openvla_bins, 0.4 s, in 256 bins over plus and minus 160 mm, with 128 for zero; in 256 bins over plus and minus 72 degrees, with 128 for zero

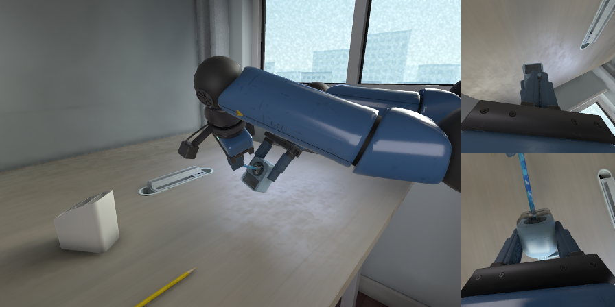R 86 40 666, -57 82 9, -61 -49 62, 56. L 11 17 569, 13 55 82, -47 -70 54, 5. Camera 355, -1 -96 -29

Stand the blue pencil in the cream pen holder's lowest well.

128 128 130 128 129 127 126 100 120 100 127 128 132 0
